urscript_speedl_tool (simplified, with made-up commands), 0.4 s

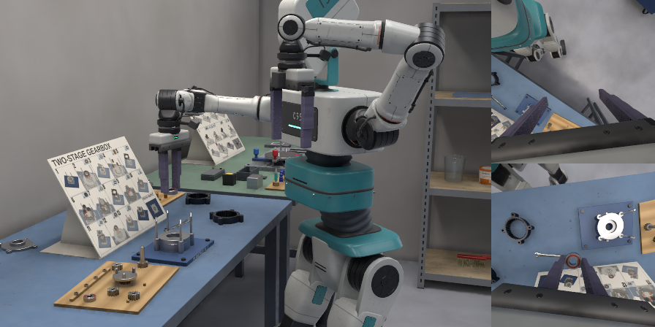R -222 452 1880, 0 100 0, -55 0 -83, 41. L 107 249 1532, 0 100 0, 44 0 -90, 128. Base. Camera 1450, 0 20 98, 100 0 0

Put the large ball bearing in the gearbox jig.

right: speedl(in_tool([0.160, 0.169, 0.006, 0.00, 0.00, 0.00]), a=5)
right: rq_move(194)
left: speedl(in_tool([0.000, 0.000, 0.000, 0.00, 0.00, 0.00]), a=5)
left: rq_move(0)
set_base([0.000, 0.000, 0.000])
